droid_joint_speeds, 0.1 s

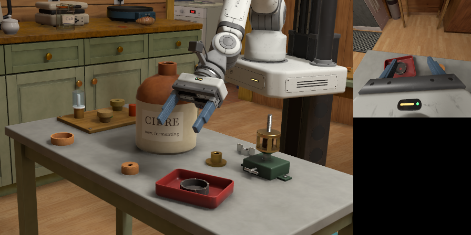R joints -47 58 75 -109 14 -60, 662 568 140, 69 40 -60, 50 -86 1, 81. Torso joints 487. Camera 1135 1544 455, -41 -87 -27, -91 42 3

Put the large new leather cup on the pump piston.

[0.23, -0.32, 0.26, 0.24, -0.02, -0.29, 0.26, 0.000]
